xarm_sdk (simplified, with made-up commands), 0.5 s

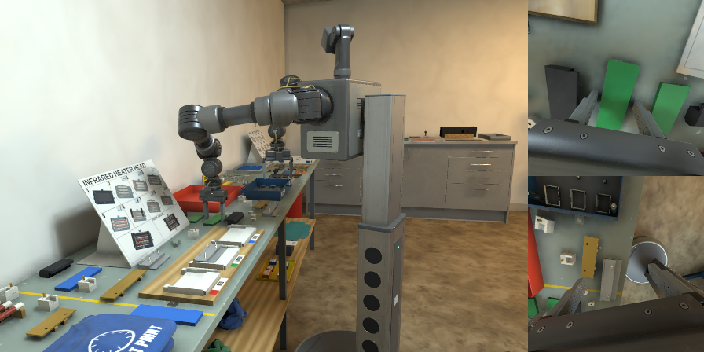R 398 -90 147, 0 0 -100, -75 -66 0, 110. L 506 233 17, 0 0 -100, 96 27 0, 62. Base. Camera -498 1322 461, 56 -81 -18, -83 -56 -2
right.set_servo_cartesian([397.6, -89.8, 147.0, 179.9, -0.2, -48.5])
right.set_gripper_position(850)
left.set_servo_cartesian([506.2, 233.3, 16.8, -179.9, 0.1, 105.4])
left.set_gripper_position(483)
base.move(0.0, 0.0, 0.0)

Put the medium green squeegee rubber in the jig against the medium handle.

right.set_servo_cartesian([396.9, -89.7, 147.5, 179.9, -0.2, -48.5])
left.set_servo_cartesian([505.3, 232.7, 14.0, -180.0, 0.1, 105.4])
left.set_gripper_position(290)
